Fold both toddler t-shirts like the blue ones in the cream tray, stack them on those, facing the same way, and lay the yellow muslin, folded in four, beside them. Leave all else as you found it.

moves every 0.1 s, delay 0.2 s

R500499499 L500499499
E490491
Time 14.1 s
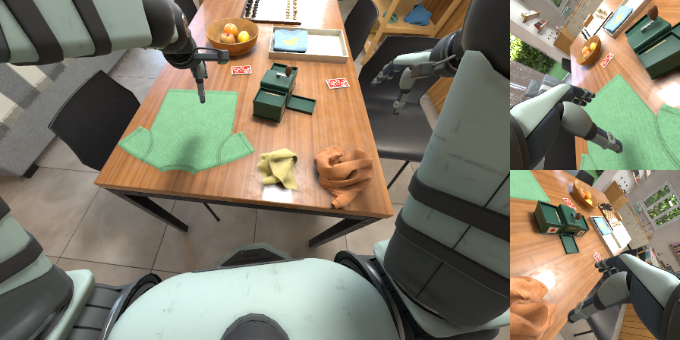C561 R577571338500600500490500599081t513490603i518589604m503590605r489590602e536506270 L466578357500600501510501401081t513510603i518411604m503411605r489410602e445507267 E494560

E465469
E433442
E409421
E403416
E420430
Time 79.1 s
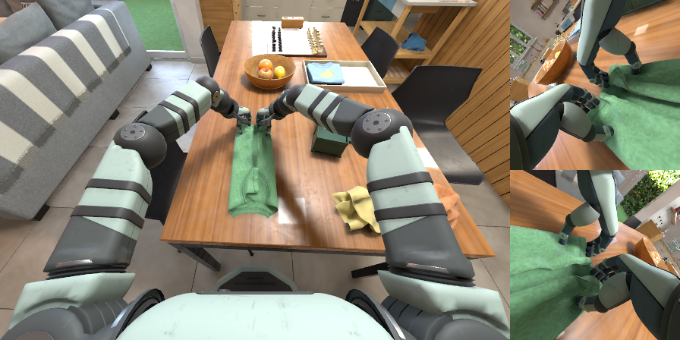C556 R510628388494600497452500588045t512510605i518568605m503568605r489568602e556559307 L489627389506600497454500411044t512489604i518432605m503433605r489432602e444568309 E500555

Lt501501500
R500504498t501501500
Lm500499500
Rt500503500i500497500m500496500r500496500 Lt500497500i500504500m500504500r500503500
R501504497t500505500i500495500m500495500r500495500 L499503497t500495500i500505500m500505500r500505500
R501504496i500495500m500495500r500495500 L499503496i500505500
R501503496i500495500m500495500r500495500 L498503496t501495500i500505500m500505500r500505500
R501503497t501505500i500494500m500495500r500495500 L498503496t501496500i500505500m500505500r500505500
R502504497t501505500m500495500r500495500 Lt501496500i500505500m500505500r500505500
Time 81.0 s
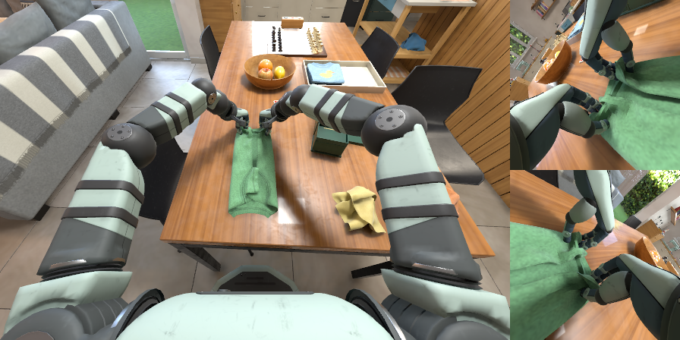C556 R512627385494600497452500588009t513526605i518547606m503549605r489546603e560557307 L488627386506600497453500412014t512477604i518452605m504450605r489452602e439568308 E500555

R501504497t500507499i500494498m500495500r500495500 Li500506500m500505500r500506500
R501504498t500502499m500494499r500495500 Lt500495500i500506499m500505500r500506500
Rm500494499 Lt500495500i499508498m500505500r500506500
Rt500505499i499499500m500497499 L498504498t501494500i499503499m500506500
Rt502519494i498493497m501496497 L498504498t501498499m500506499
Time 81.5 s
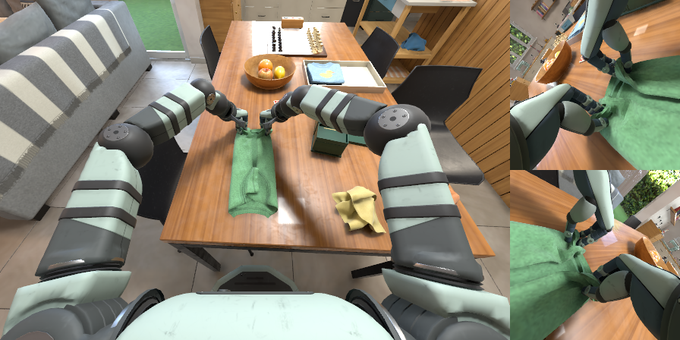C556 R512627384494600497452500588002t512527605i518542605m503543606r489540603e561556307 L488627385506600497453500412006t512474605i518456606m504455606r489459603e438568308 E500555

Rt504532486i498485493m501492495 Lt501495499i500504499m500502499
Rt506540478i498478488m501489493 Lt502480494i499512496m500506497
Lt504467486i498518491m500509494
Lt505460478i496524487m501512493
Rr502493496 Li496524487
Rm500487493
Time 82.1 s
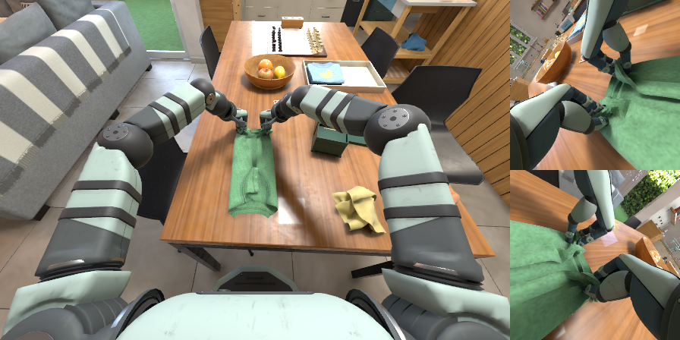C556 R512627384494600497452500588001t513530605i517543606m504544606r489540603e561556307 L488627385506600497453500412002t513472605i519457606m501458606r489461603e437568308 E500555

Lt505462478m503512493
Li496525486
Rt506538478 Lt505462478
R501502499r501496498 L499502499m502513493
R501496498 L499496498
R501489497500501499500 L499489497
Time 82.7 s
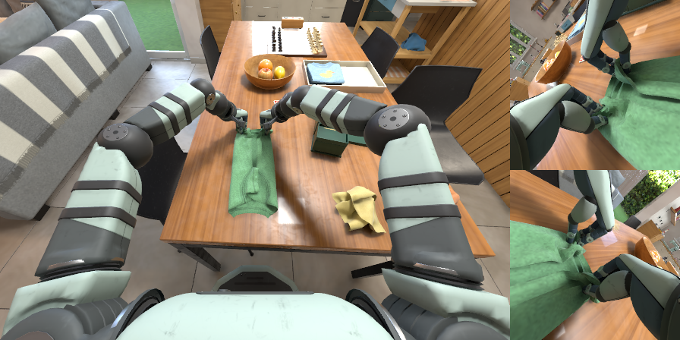C556 R512627384494600497452500588001t512530605i517543606m502544606r489538602e561556307 L488627385506600497453500412002t513471605i519457606m503457606r489461603e437568308 E500555

R502479495 L499480495
R501472492 L499473492
R500471490 L499472490
R501473489501500501500 L499473489501499500500
R501474488502500501500 L499474487502499499500
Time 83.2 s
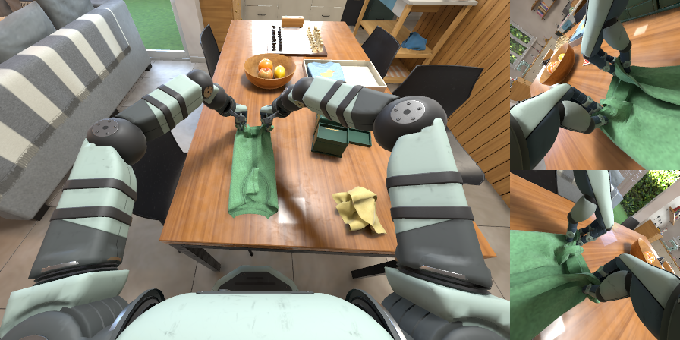C556 R512618381494600497452500588000t512530605i517543606m502543606r489537602e563548303 L488618382506600497454500411002t513471605i519457606m504457606r489461603e435562306 E500555

R501475486503500502500 L500475485503500498500
R501477484504501502500 L499478484504500498500
R501481484505501502500 L499481484505500498500e482499495
R501485486504500502500 L500484487504500498500
R501490490502500502500 L500490490502500499500
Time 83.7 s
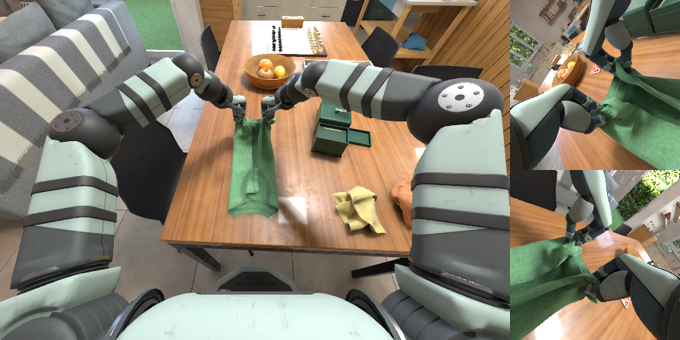C556 R512606375491600502453494588000t512530605i517543606m502544606r489537602e571540298 L488606376509600502454506411002t513471605i519457606m504457606r489461603e425557303 E500555

R501495495501500501500 L500495495501500499500
hold
hold
hold
B499500500
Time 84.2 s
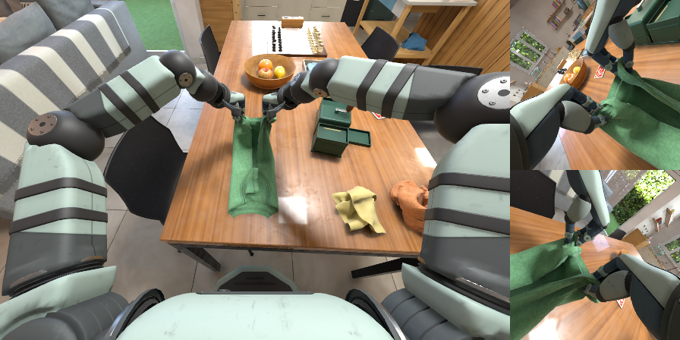C556 R512602372489599506453490588000t512530605i517543606m502544606r489537602e574538296 L488602373511599505455510411002t513471605i519457606m504457606r489461603e422557302 E500555

B490500500
R500499498 B475501500
B460501500
B450501500
B445501500
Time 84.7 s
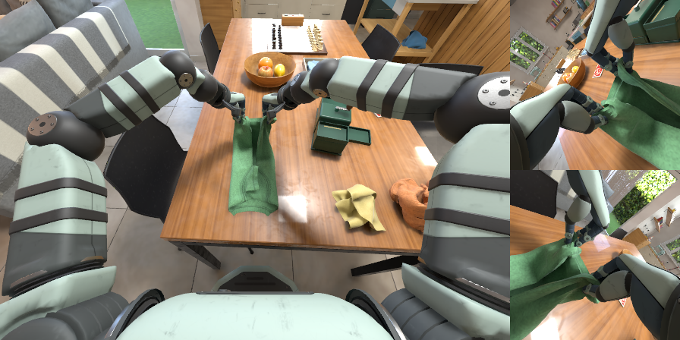C557 R512603370489599505453491588000t512530605i517543606m502544606r489537602e574538291 L488603372511599505454509411002t513471605i519457606m504457606r489461603e422556297 E500555

B447501500
B454501500
B466501500
B482500500
hold
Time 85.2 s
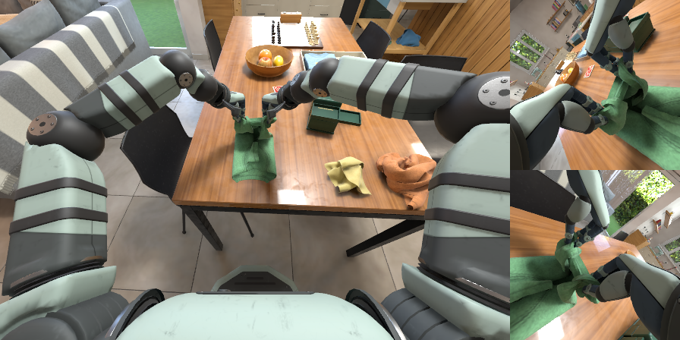C556 R512602372489599506453490588000t512530605i517543606m502544606r489537602e574539298 L488602374511599506455510412002t513471605i519457606m504457606r489461603e422557304 E500555

hold
hold
hold
hold
hold
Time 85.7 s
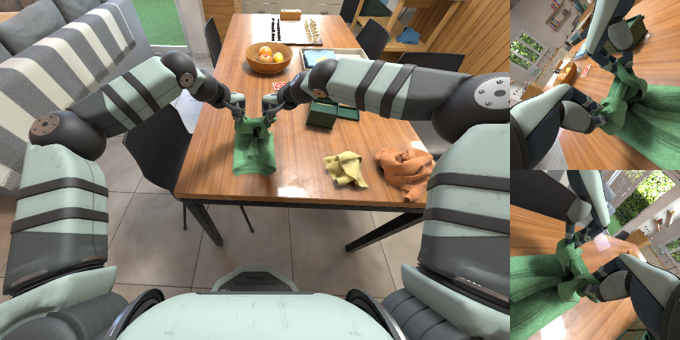C556 R512603371489599505453490588000t512530605i517543606m502544606r489537602e574538295 L488603373511599505455509411002t513471605i519457606m504457606r489461603e422557301 E500555

hold
hold
hold
R500499498 L500499497
R500499493501500501500 L500499492501500499500
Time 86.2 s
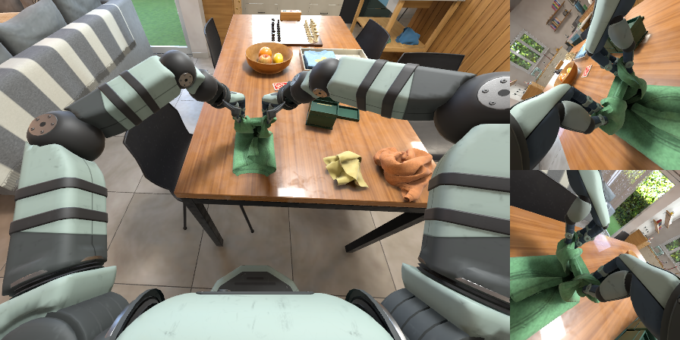C556 R512602372489599505453490588000t512530605i517543606m502544606r489537602e574538296 L488602373511599505455510411002t513471605i519457606m504457606r489461603e422557302 E500555

R501500486503499501500 L500500486503501499500
R501501480504499502500 L500502480504502498500
R501503476505499503500 L501503475505502498500
R500505475505498503500 L500505474505502497500
R501507476505498503500 L500507475506502497500
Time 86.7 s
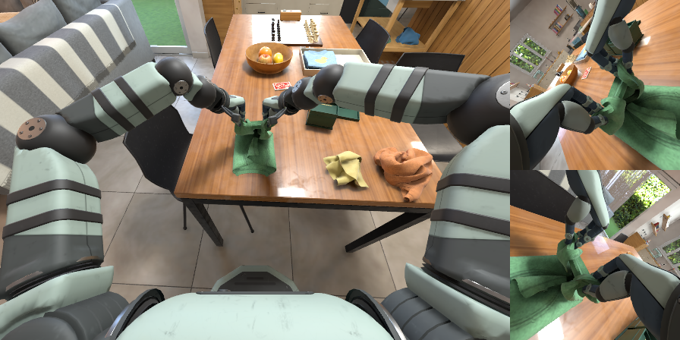C556 R512603364486598511452484586000t512530605i517543606m502544606r489537602e581538293 L488603365513599511453516413002t513471605i519457606m504457606r489461603e415558299 E500555

R501507478505498504500 L500508477506502497500
R501508479506499504500 L500508478505501496500
R501511480506499503500 L500511479505501496500e484516492
R500514480506498503500 L500513480506502497500e484520491
R500516481506498504500 L499516481507502497500
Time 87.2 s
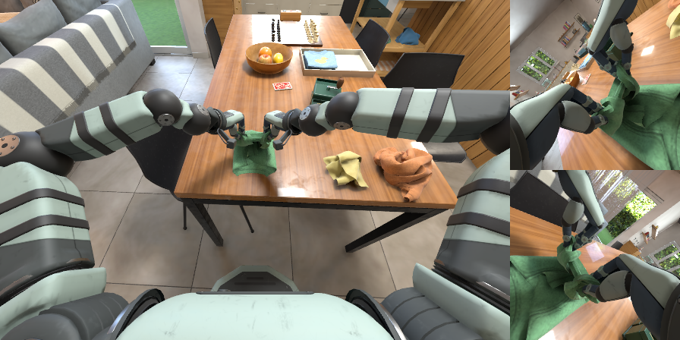C556 R512607354480596520451473583000t512531605i517544606m502544606r489537601e590540290 L488607355519596519452526416002t513471605i519457606m504457607r489461603e404564294 E500555

R500518482506499504500i498476487 L499518482506502496500
R501518485505499504500 L500519484505501496500
R500517487505499504500 L500518487505501496500
R500514490504499503500 L500515490505501497500t505462479
R500510493503500502500 L499510493
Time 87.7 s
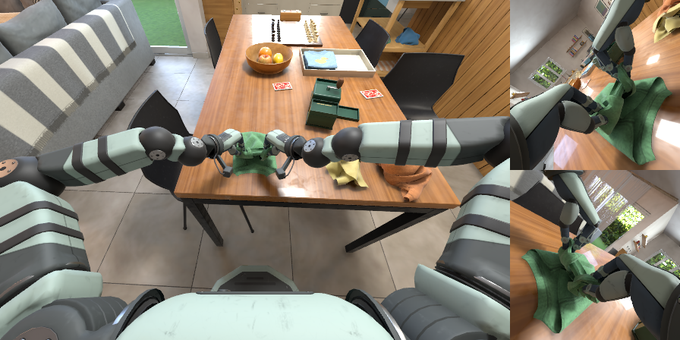C556 R512616346474592529451462578000t513531605i518544606m502544606r489537601e596549290 L488616346526592529452538421002t513471604i519457606m504456607r489461603e397575289 E500555

R500505496 L499505495
L500501498501500500500
hold
hold
hold
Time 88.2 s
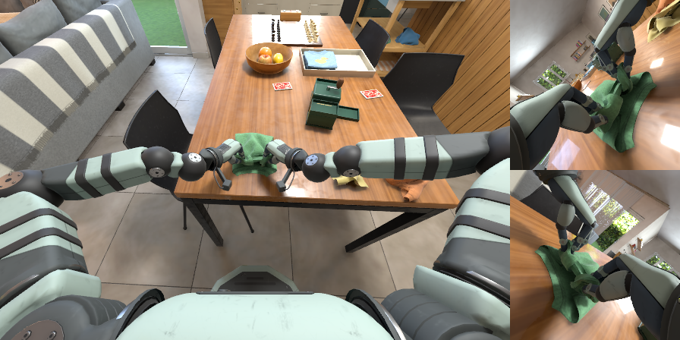C556 R512620344472590532452458577000t513531605i518544606m502544606r490536601e598553291 L488620344528590533453542423002t513471605i519456606m504456607r489461603e395578287 E500555

hold
hold
R500500500 L501499500
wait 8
R501498499t504531484i498482492m502492495r500503501 L499499499499500500500t503469484i497520490m500509494r500497500
R501498498499500499500t501506497i500504500m501510500r497520504e500501500 L499498499t500493498i499497500m499490500r498481502
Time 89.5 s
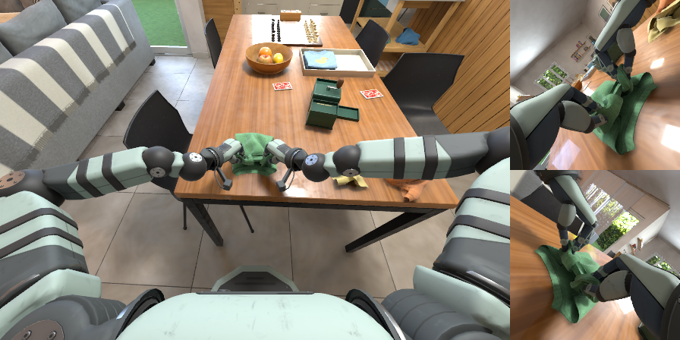C556 R512620344472590532452458577000t513531605i518544606m502544606r490536601e598553291 L488620345528590532452542423002t513471605i519456606m504456607r489461603e396578287 E500555

R501498498498499499500t500478501i500524501m501529500r497534503 L500497499499500501500t499521501i500473501m499470500r498466501
R500497498498499499500t500468500i500533500m500532499r499537500 L500498498498500501500t500530500i500466499m500468499r499468499
R500497499499500499500t500465499i499531498m500526498r501525498 L500498498498500501500t500534499i499470498m500474498r502481498
R500498498499500499500t500481498m500512498r503512498 L499498498498500501500t500518499m500488498r503491498
R500498498498500499500t500494499i500506499r502506499 L500498499498500501500t500506499i499495499r502494498
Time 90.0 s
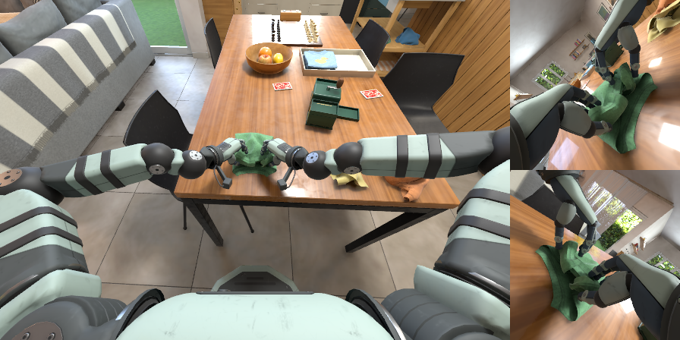C556 R512619344473592529450461577055t513506606i518573607m503575606r488573603e598552290 L488619344527592530452539422056t513494605i518426606m503425606r488427604e396576288 E500555

R500497498498500499500i500501500 L500498499
R500497499498500499500 L500498498499500501500t500499500i500501500
L500498498498500502500r500499500
R501498499499500499500 L500497498
R501498498499500499500 L500498498499500501500
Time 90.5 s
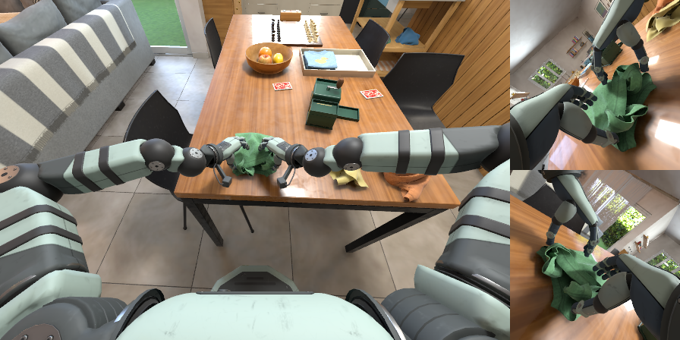C556 R512619343475593526450464579066t513500604i517579605m503579605r490579602e597550290 L488619344525593526451535420066t512500604i517422605m503421605r489421602e397574289 E500555

R500498498499500499500
L500499499499500500500
hold
hold
hold
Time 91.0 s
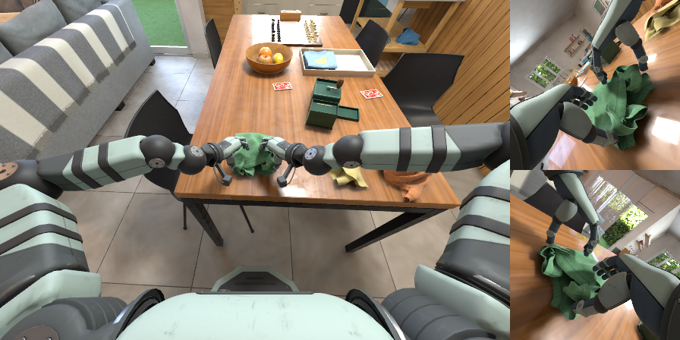C556 R512618343476594525450466579066t513500604i517579605m503579605r490579602e596548290 L488618343524594525451534420066t512500604i517422605m503421605r489421602e397573289 E500555

hold
R500500500497501498500 L501500500497500502500
R500501501494502496500 L501501501494499504500
R500501503491502494500 L501502501491497506500
R500501503489503493500 L501502501489497507500
R501501502489503493500 L501501501489497507500
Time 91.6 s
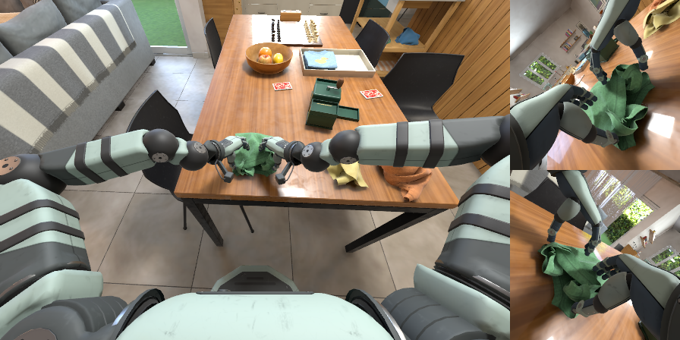C556 R512619344482597516450477583066t513500604i517579605m503579605r490579602e592545291 L488619344518597516451523416066t512500604i517422605m503421605r489421602e401569293 E500555

R501501502490503493500 L501502501490497507500e519493512
R500502501491502494500 L501502501491498506500
R499502501492502495500 L501502500492498505500
R500501500494501497500 L501501500494499503500
R500500497495501497500 L501501498495500503500
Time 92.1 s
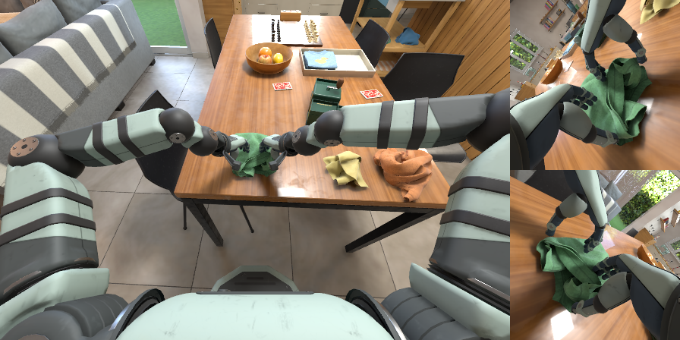C556 R513620344493600499452497588066t513500604i517579605m503579605r490579602e583539293 L488621344507600499453503412066t512500604i517422605m503421605r489421602e411564298 E500555

R500501491496500497500 L500501492496500502500
R500501485497500498500 L500501485497500502500
R500501480498500499500 L500501480498500502500
R501501478498500499500 L500500477498500501500
R501500477 L500500477
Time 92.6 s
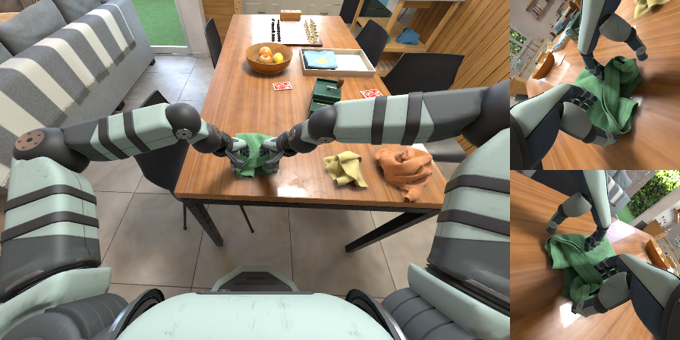C556 R513621339496600493453504588066t513500604i517579605m503579605r490579602e581537293 L488622339504600493453496412066t512500604i517422605m503421605r489421602e413562299 E500555

R501499477e505499497 L500499477
R501499479 L499499479
R502499482 L499498482
R502498488 L498497488500500501500
R502497493 L497496494
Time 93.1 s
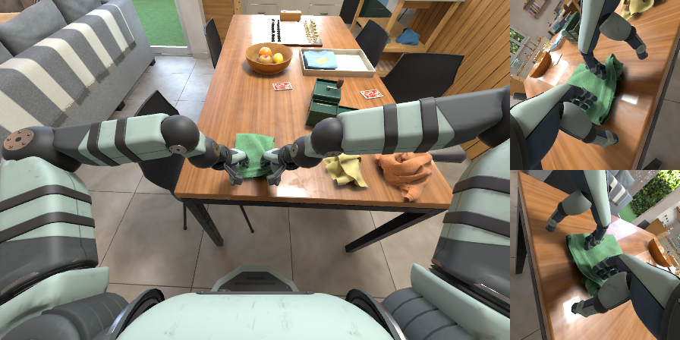C556 R513621328496600492453505588066t513500604i517579605m503579605r490579602e583535291 L488622328504600493453495412066t512500604i517422605m503421605r489421602e411561298 E500555

R504494496501500500500 L496493498501499500500e497491496
R506492498501501499500 L495491499e497489495
R508489499502501499500 L496488498502499501500
R510486499502501499500 L496486499502499501500
R513484499502502499500 L496483499502499501500e500483494
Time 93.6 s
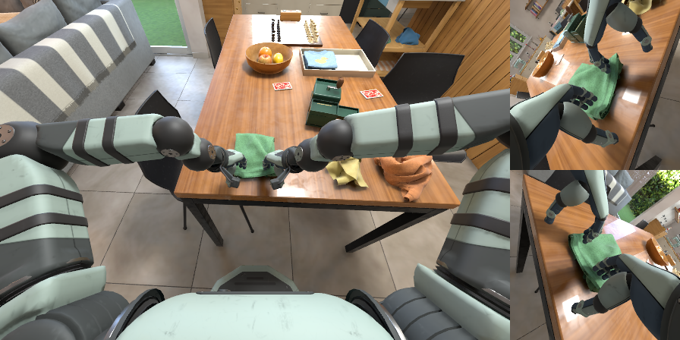C556 R516617326497600494453504588066t513500604i517579605m503579605r490579602e585533288 L486618326503600494454496411066t512500604i517422605m503421605r489421602e410556296 E500555

R514482500503502499500 L495481499502498502500e501478493
R514481501503502498500 L496481499503498502500e502480493
R514483501502501498500 L497483500503498501500e502483493
R511486501502501499500 L497486501502499501500e501485493
R509489501502501499500 L497489501502499501500e502488495
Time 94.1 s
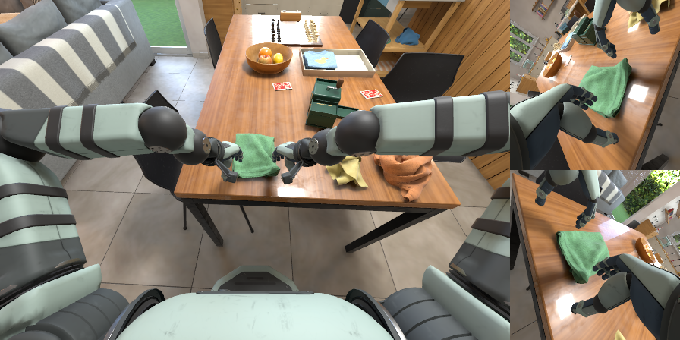C556 R523608327499600498456501590066t513500604i517579605m503579605r490579602e591529281 L484608327501600499457499410066t512500604i517422605m503421605r489421602e410546292 E500555

L498494500e501493497
R501498499
L500499499
hold
R499499501t500502500i500499500m500498500r500498500 L499499499
R496498508500502500500t500506500i500495500m500494500r500495500 L494496500500499500500
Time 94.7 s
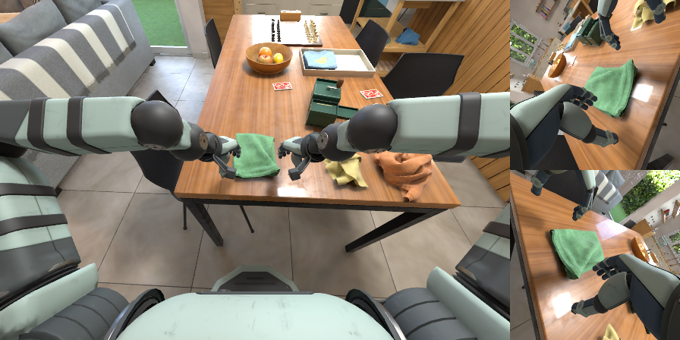C556 R525606327500600500457500590066t513500604i517579605m503579605r490579602e592528279 L483606327500600500458500409066t512500604i517422605m503421605r489421602e410542291 E500555

R491498517499505500500t500509500i500492500m500491500r500492500 L488492502
R485498527498507499500t500511500i500489500m500489500r500490500 L481488504500498500500
R482497534498508499500t500505500i500498500m500499500r500494500 L476485505500497500500
R481497536498509499500t500517499i500492500m500496500r500495500 L474484505500497500500
R482498535497509499500t499500500i500498500r500499500 L474485504499497500500
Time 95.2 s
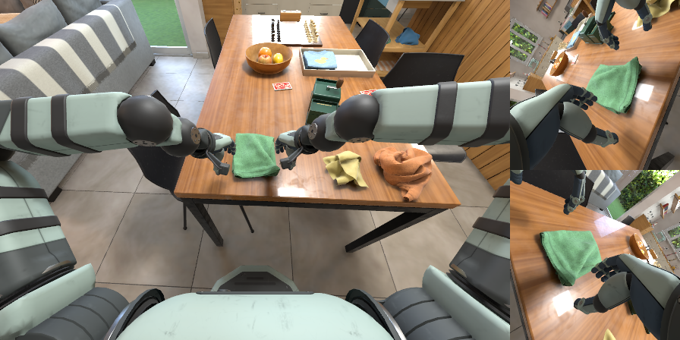C556 R521605336501600498464502593048t513509605i517569605m503569605r490570602e582527285 L477602329500600500460500408066t512500604i517422605m503421605r489421602e404542286 E500555

R482499533496509499500t500501500i500499500m500499500r500498500 L473485504499497500500e484497482
R482499533496509499500t500496500i500499500m500498500 L473485504500497500500e484497481
R482501532496509499500i500499500 L473485504501496500500e486498482
R483503532496508499500 L473486504500496500500e488496482
R483510531495508499500 L472486504500496500500
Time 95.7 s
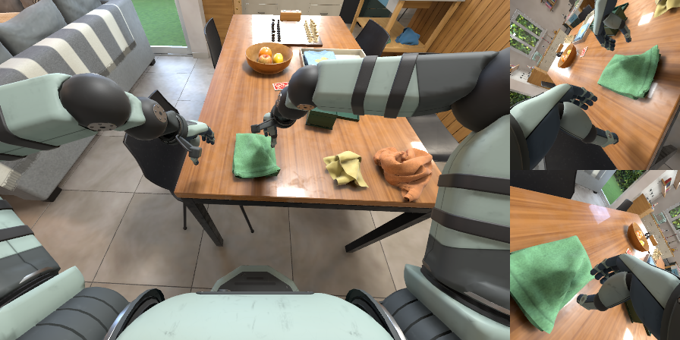C556 R511604355502600490480510598041t513513604i517567606m503567605r490567602e562530294 L463594331500600500465500406066t512500604i517422605m503421605r489421602e396541276 E500555

R483516530494509499500 L472486503500496500500
R484520527494508499500 L474489502500496500500e491500486
R486520523494507500500 L478490502500497500500e494497487
R490517518495505500500 L483491501500497501500
R493512512497504500500 L488493501
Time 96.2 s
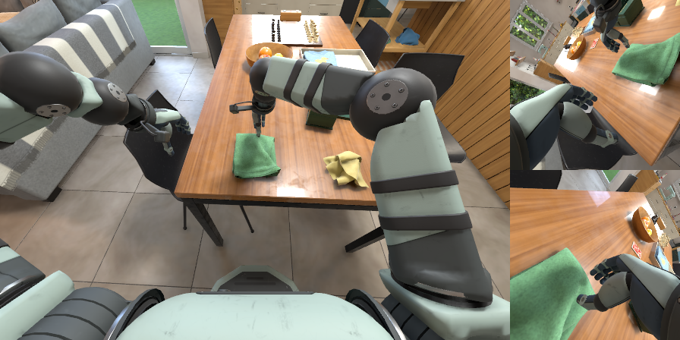C556 R502612370501598478495522598040t513513604i517566606m504566605r490567602e538545301 L448588334501600500472500404066t512500604i517422605m503421605r489421602e390540267 E500555

R497505506 L494496500
hold
hold
hold
hold
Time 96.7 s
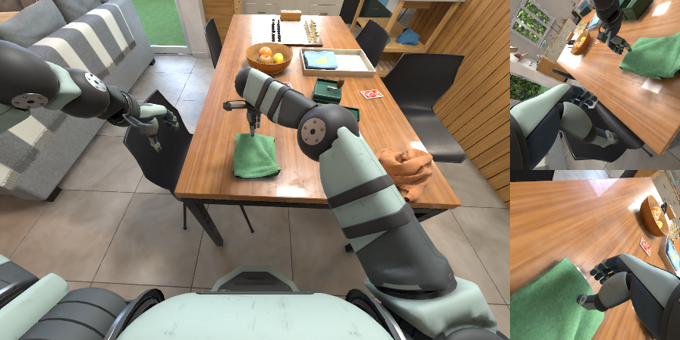C556 R499617375500597474500526597040t513513604i517566606m504566605r490567602e530553301 L443586334500600500474500403066t512500604i517422605m503421605r489421602e389540265 E500555

hold
R502499498
hold
hold
R502500498
hold
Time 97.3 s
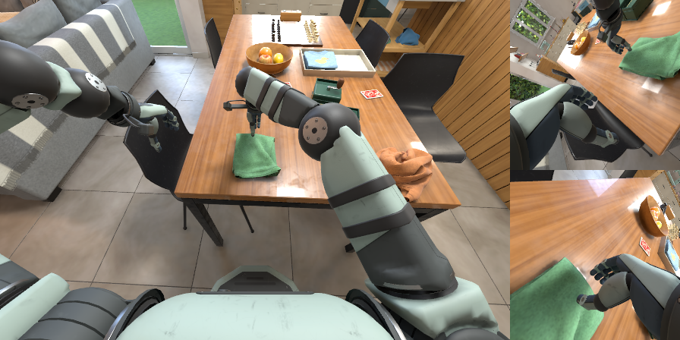C556 R500617375500597474500526597040t513513604i517566606m504566605r490567602e530552301 L443586334500600500474500403066t512500604i517422605m503421605r489421602e389540265 E500555

hold
R501503498501500500500
R501506497503500500500
R501510496504500501500
R501511496505500501500
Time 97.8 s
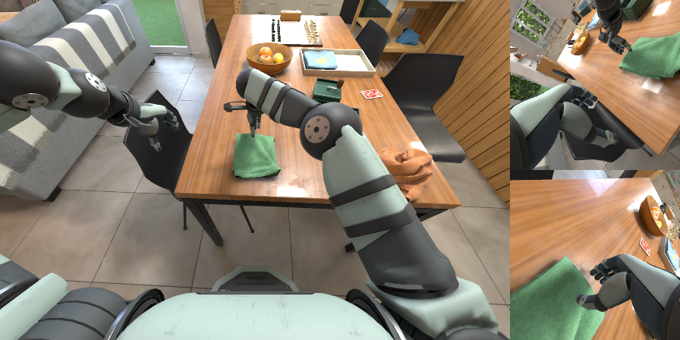C556 R500619375500597476500524597040t513513604i517566606m504566605r490567602e532552302 L443586334500600500474500403066t512500604i517422605m503421605r489421602e390540265 E500555

R500512496505500500500
R500511496505499500500
R500508496504500500500
R501505497503500501500
hold
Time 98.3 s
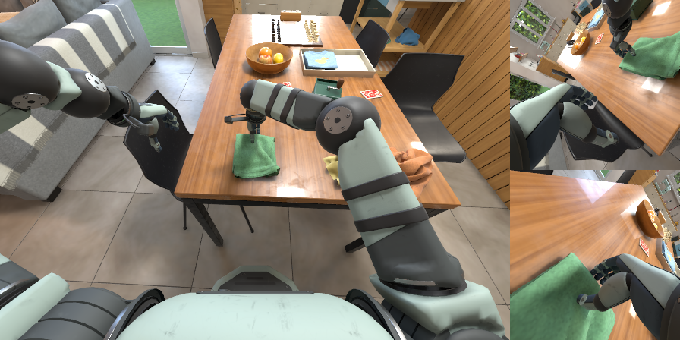C556 R500625373500599484499516599040t513513604i517566606m504566605r490567602e538550303 L443586334500600500474500403066t512500604i517422605m503421605r489421602e389540265 E500555

R501501499
hold
hold
hold
Rt500499500
R501500498
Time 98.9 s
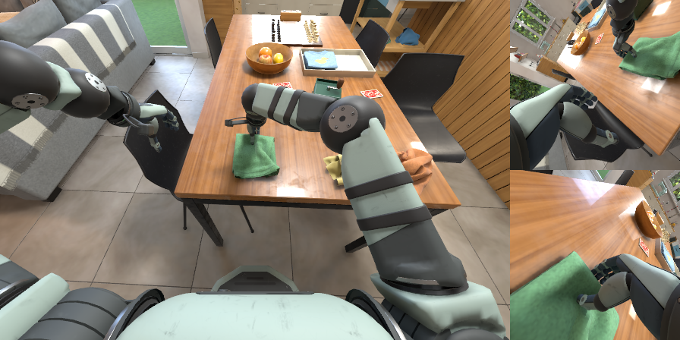C556 R499625373500599485499515599040t513513604i517566606m504566605r490567602e539550303 L443586334500600500474500403066t512500604i517422605m503421605r489421602e389540265 E500555

R501502498
R501502499
R501503499
R501503498
R501503498
hold
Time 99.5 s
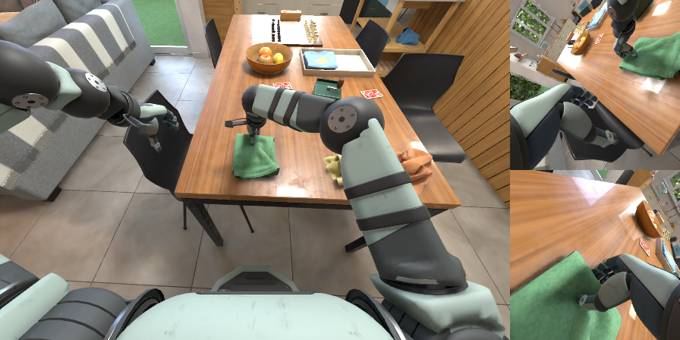C556 R499627373500599486499514599041t513513604i517566606m504566605r490567602e539551303 L443586334500600500474500403066t512500604i517422605m503421605r489421602e389540266 E500555

R501502498
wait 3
Rt499500501
Rt500501501i500498500m500499501r500498500
Rt500505500i500495500m500495500r500495500
R501502497t500505500i500495500
Rt500505500i500494500m500495500r500495500
R502502497t500505500i500494500m500495500r500495500
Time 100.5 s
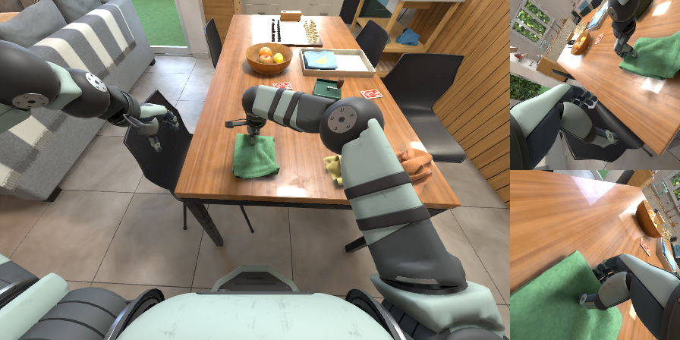C556 R499627373499599485499515599034t512515605i517561606m504562605r490562602e539551304 L443586334500600500474500403066t512500604i517422605m503421605r489421602e389540266 E500555

R501502497t500505500i500494500m500495500r500495500
R501502497t500505500i500494500m500495500r500495500
R501502497t500506500i500494500m500495500r500495500
Rt500506500i500494500m500495500r500495500
R501503497t500507500i500493500m500495500r500495500
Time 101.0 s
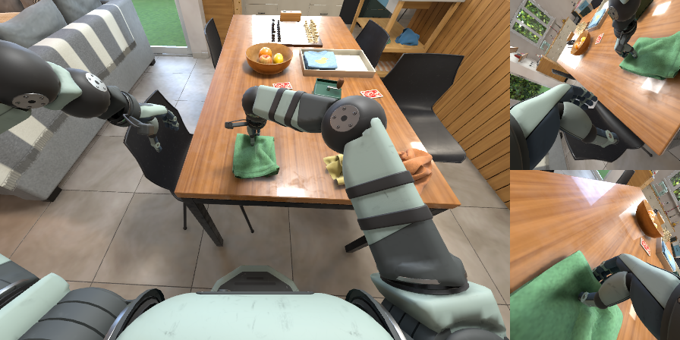C556 R499627372499599485499515599024t513518605i517554606m504556605r490556602e539550304 L443586334500600500474500403066t512500604i517422605m503421605r489421602e389540266 E500555

R501503497t500508499i500493499m500495500r500495500
R501502497t500509499i500493499m500495500r500495500
Rt500503499i500493499m500495500r500495500
R502502497m500495500r500495500
Ri500493499m500494500r500494500
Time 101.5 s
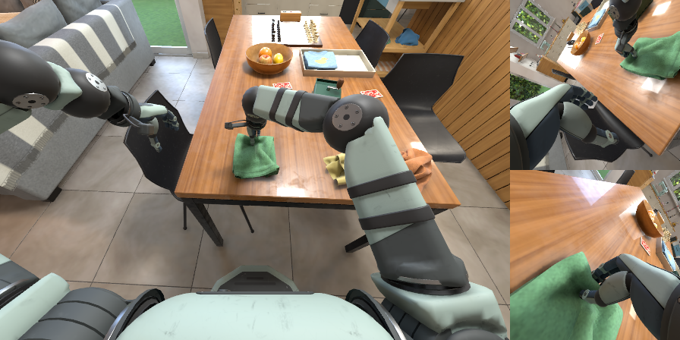C556 R499627372499599485499515599014t512522605i517547606m504549606r490549602e540550304 L443586334500600500474500403066t512500604i517422605m503421605r489421602e389540266 E500555

Ri500493498m500494499r500494500
R501502498i500493498m500494499r500494500
Rm500494499r500494499
Ri500499500m500494500
R501503498t501519496i499492497m500496498
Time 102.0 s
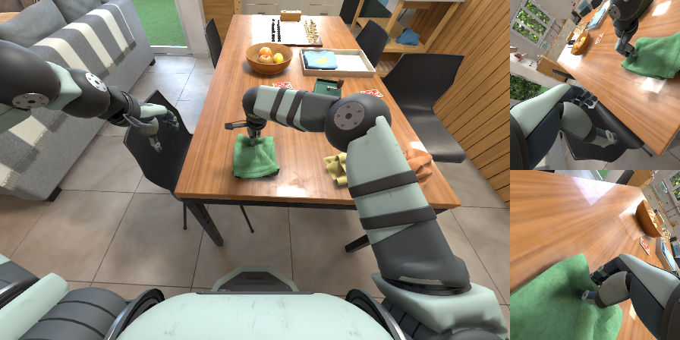C556 R499627371499599486499514599010t512519605i518542605m503542606r490541603e540549303 L443586334500600500474500403066t512500604i517422605m503421605r489421602e389540266 E500555

Rt503533488i498484492m501493495
Rt505542480i497477487m501489492
hold
R502503499
hold
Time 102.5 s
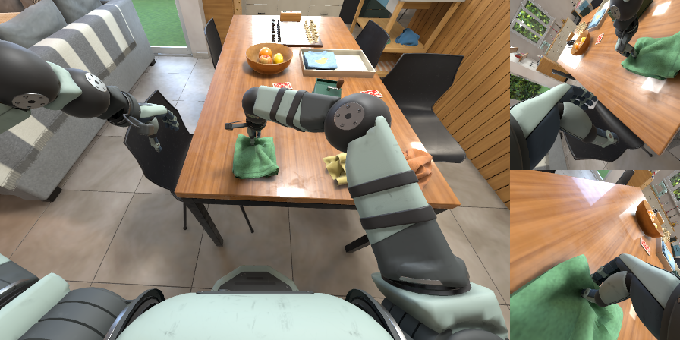C556 R499627371499599485499515599003t512524604i517540605m504541605r490539602e540550304 L443586334500600500474500403066t512500604i517422605m503421605r489421602e389540266 E500555

Rt506539480i497479488m501488493
hold
Ri497478487m501487493
hold
Rt506539480
Ri496477487m502487493
hold
R501496499501500500500m502486492
R502491498503500499500t506541479
